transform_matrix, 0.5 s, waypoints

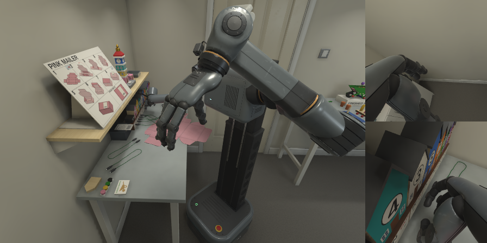R 169 -799 53, 34 -18 -92, -59 -80 -6, 11, tips 17 28 108, 26 68 109, 6 44 75, -13 40 67. L 557 240 523, 0 0 -100, -100 0 0, 96, tips 17 13 122, 29 -106 123, 6 -107 125, -18 -107 121. Base. Camera 769 509 743, -53 -68 -51, -79 61 0
right matrix: 0.727 -0.595 0.342 0.169 -0.570 -0.801 -0.180 -0.799 0.381 -0.064 -0.922 0.053; gripper: 0.011; thumb: 0.017 0.028 0.108; index: 0.026 0.068 0.109; middle: 0.006 0.044 0.075; ring: -0.013 0.040 0.067
left matrix: 0.000 -1.000 0.000 0.557 -1.000 0.000 0.001 0.240 -0.001 0.000 -1.000 0.523; gripper: 0.096; thumb: 0.017 0.013 0.122; index: 0.029 -0.106 0.123; middle: 0.006 -0.107 0.125; ring: -0.018 -0.107 0.121
base: 0.000 0.000 0.000

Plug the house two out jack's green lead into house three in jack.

right matrix: 0.728 -0.594 0.342 0.159 -0.571 -0.802 -0.179 -0.791 0.380 -0.065 -0.923 0.066; thumb: 0.017 0.027 0.108; index: 0.026 0.066 0.109
left matrix: 0.000 -1.000 0.001 0.557 -1.000 0.000 0.001 0.240 -0.001 -0.001 -1.000 0.524
